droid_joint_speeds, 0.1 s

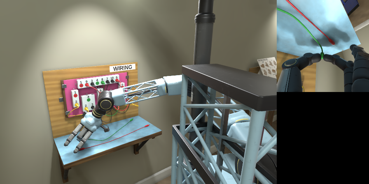R joints -84 74 80 95 -86 45 -64, -545 601 797, -54 17 -83, -39 -92 6, 5, tips 0 -17 158, 30 95 177, 0 11 160, -30 99 175. Torso joints 335. Base. Camera -369 -365 1342, 15 95 -29, 99 -16 -1

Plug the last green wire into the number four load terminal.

[0.01, -0.46, -0.15, 0.37, -0.42, 0.09, 1.13, 1.00, 0.000, 0.020, -0.010, 0.000, 0.000, 0.000, 0.000, -0.025, -0.020, 0.000, 0.000, 0.000, 0.001, 0.000, 0.000, 0.00]
